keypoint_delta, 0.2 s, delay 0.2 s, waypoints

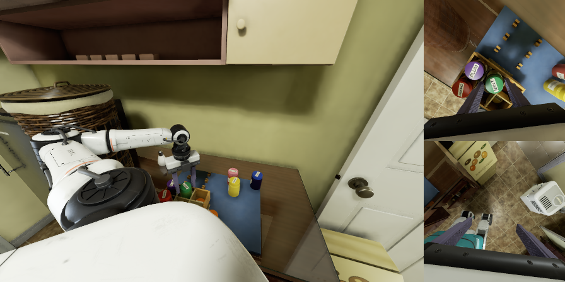R 303 190 -191, 0 100 0, 42 0 -91, 128. L -116 480 450, 0 100 0, 87 0 49, 61. Base. Head 65 29. Camera 582, 0 48 88, 100 0 0

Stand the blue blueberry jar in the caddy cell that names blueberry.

R500500500 L500496500505500503495500497 B500500500 E499500
